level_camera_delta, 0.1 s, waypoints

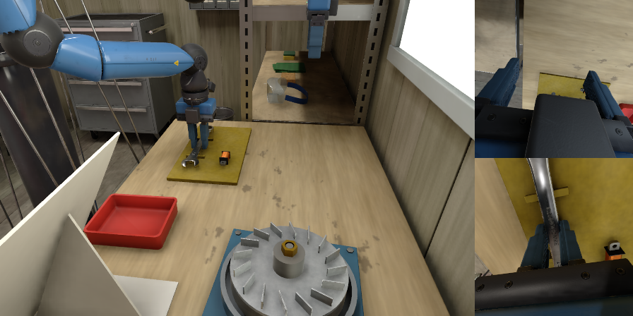R -112 398 767, 0 100 0, 99 0 -16, 19. L 191 170 840, 0 100 0, -16 0 -99, 94. Base. Camera 424, -1 50 86, 100 2 0

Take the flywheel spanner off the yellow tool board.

R500500500500499500481 L500500500 B500500500
